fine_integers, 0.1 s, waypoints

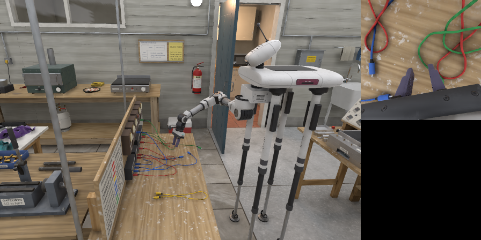R 695 -178 43, 27 16 -95, 48 -88 -1, 32. Base. Camera 806 1383 889, -9 -92 -37, -100 9 1
69514,-17815,4283,-29288,-7401,-4565,3237,0,0,0

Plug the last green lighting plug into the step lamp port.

67670,-18401,6283,-29288,-7399,-4565,3237,26,24,-4
